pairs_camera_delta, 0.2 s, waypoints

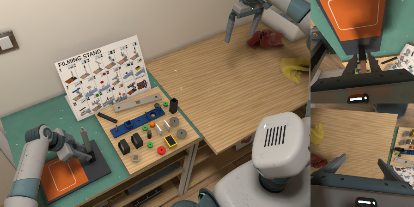R 385 -308 1283, -2 65 76, -90 33 -30, 128. L -291 207 1176, 41 37 84, -53 -66 54, 40. Camera 1123, 2 -64 -76

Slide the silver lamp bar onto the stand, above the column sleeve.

R: position x=+0 y=+0 z=+0 rotation rx=+0.0 ry=+0.0 rz=-0.1 | L: position x=-24 y=-17 z=-42 rotation rx=+0.0 ry=+0.0 rz=-0.1
